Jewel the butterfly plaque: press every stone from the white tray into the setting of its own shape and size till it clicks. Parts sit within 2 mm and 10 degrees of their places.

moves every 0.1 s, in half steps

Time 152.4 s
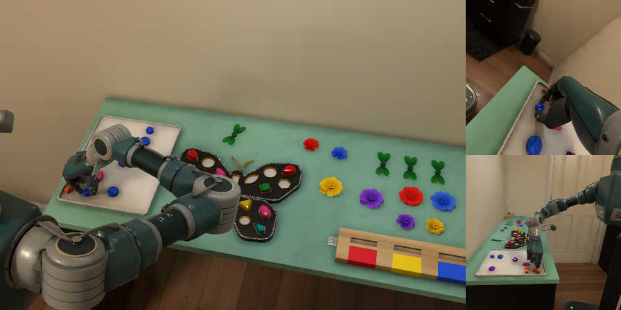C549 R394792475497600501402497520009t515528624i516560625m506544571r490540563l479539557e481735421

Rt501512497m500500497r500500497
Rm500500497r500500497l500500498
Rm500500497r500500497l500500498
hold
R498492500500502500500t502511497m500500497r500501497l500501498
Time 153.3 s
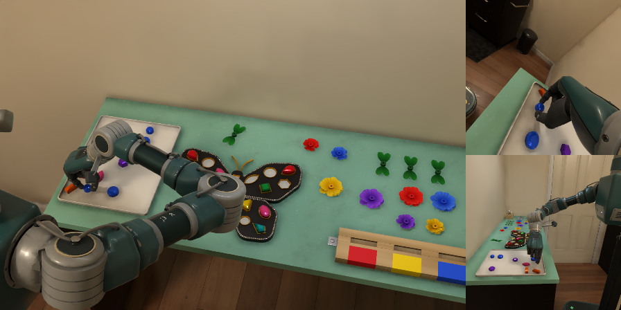C549 R397786475497600501404497527009t515528624i516560625m507544564r490541557l478541552e485732419

R581480478500528500500e564476438
R595490473500526500500
R601494472500526500500r500501499
R605498472500526500500
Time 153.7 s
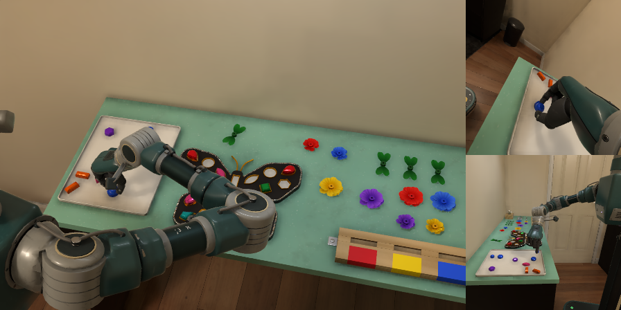C549 R417782470497600502411496546009t515528624i516560625m507545563r490542556l478542551e499728403

R605500472500526500500
R604500470500526498500
R604500470500526498500e535472411
R603500472500526500500
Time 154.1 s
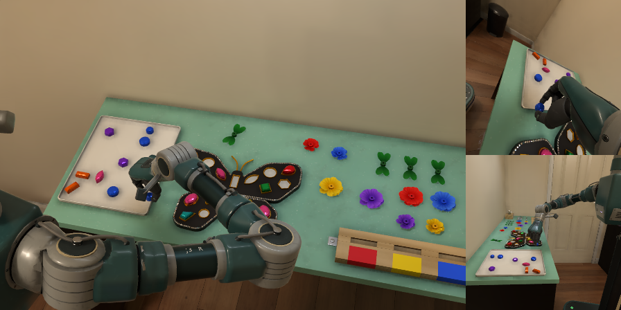C549 R437782464498600503420497560009t515528624i516560625m507545563r490542556l478542551e508723383

R605500474498528500500
R601502472498528498500
R595504473500526498500
R577508478500524500500
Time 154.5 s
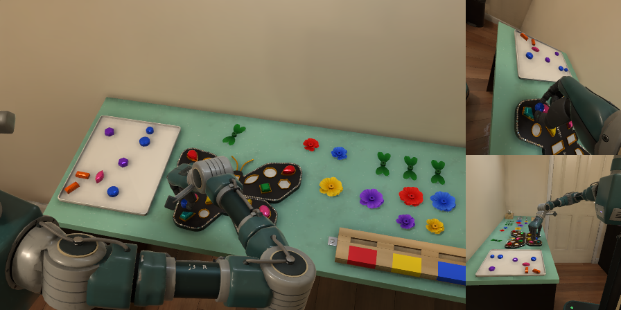C549 R460783458498600503434497575009t515528624i516560625m507545563r490542556l478542551e512718366

R556514484500522500500
R531516493500516498500
R510516496
R498512500
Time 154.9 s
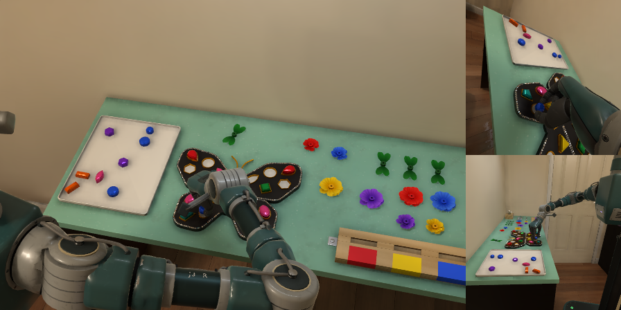C549 R471786455499600503445497583009t515528624i516560625m507545563r490542556l478542551e512718361

R496510499
R498506498
hold
hold
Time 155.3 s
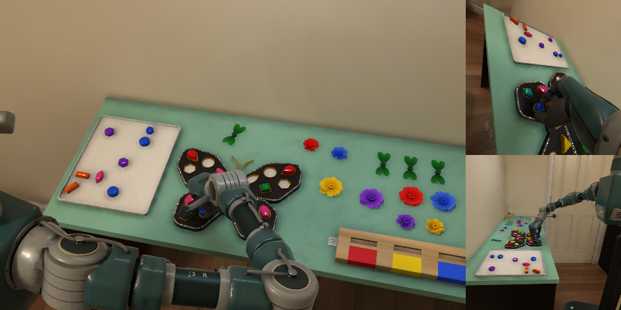C549 R471788455499600503445497583009t515528624i516560625m507545563r490542556l478542551e512718361

hold
R498504500
R498506500
R498508500
R498508498
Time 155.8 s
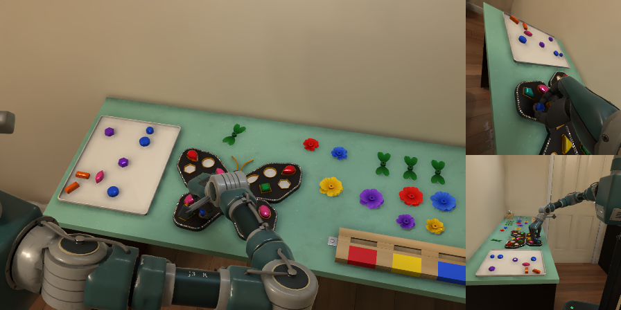C549 R471789456499600503445497583009t515528624i516560625m507545563r490542556l478542551e512719361

R498506498
hold
hold
Rt501506499i501495499
R498500498t500501500i500500501
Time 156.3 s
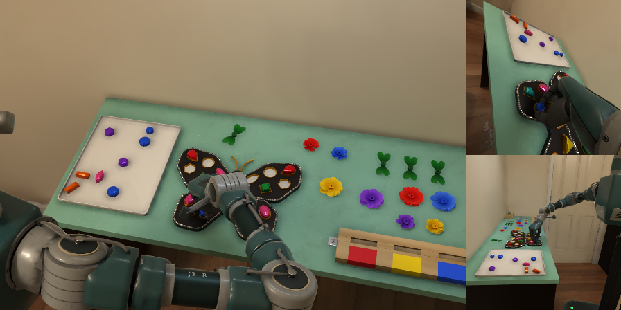C549 R471790456499600503445497583009t515528624i516560625m507545563r490542556l478542551e512719361

Rt500499500i500501500
Rt500498500i500501499
R498500498t500498500i500502499
R498496498t500497500i499503500
